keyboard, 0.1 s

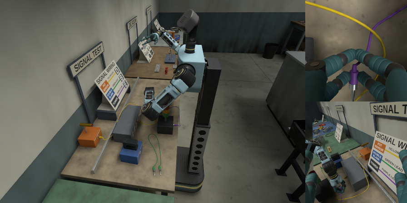R -46 431 1479, -52 16 -84, -81 21 55, 112, tips 19 -66 131, 19 66 131, -19 66 131, -19 -66 131. L -37 901 1099, 1 99 13, 100 0 -10, 0, tips 19 4 130, 19 -6 130, -19 -15 131, -19 9 131. Base. Camera 973, -1 59 81, 100 3 0

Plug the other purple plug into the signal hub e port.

L> s2 e4
